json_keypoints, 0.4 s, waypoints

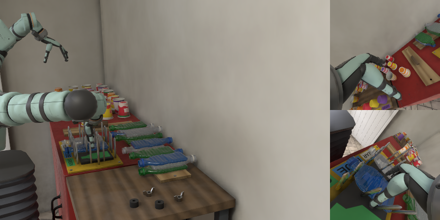R 398 -137 44, 0 0 -100, 21 98 0, 55, tips 12 -6 104, 13 85 105, 5 37 62. L 398 249 341, 0 0 -100, -100 0 0, 81, tips 13 10 103, 18 -89 104, 3 -90 105. Base. Camera -54 -1397 506, 52 82 -25, 84 -54 -2
{"right": {"points": [398.3, -136.2, 164.1, 390.6, -173.4, 44.2, 406.2, -99.9, 43.9], "thumb": [12.3, -6.5, 104.4], "index": [12.9, 85.4, 105.1], "middle": [5.3, 37.0, 61.7]}, "left": {"points": [398.1, 249.4, 460.9, 347.6, 249.1, 341.0, 448.2, 249.2, 340.8], "thumb": [12.7, 10.3, 103.3], "index": [17.8, -89.0, 104.3], "middle": [3.4, -89.5, 105.3]}, "base": [0.0, 0.0, 0.000]}

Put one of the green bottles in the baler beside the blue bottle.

{"right": {"points": [405.6, -145.1, 278.1, 410.5, -185.8, 159.3, 408.5, -110.8, 157.2], "thumb": [12.3, -6.5, 104.9], "index": [12.9, 85.6, 105.3], "middle": [5.4, 37.0, 61.8]}, "left": {"points": [397.9, 249.8, 460.9, 347.4, 249.4, 341.0, 448.0, 249.4, 340.8]}, "base": [0.0, -0.2, 0.000]}
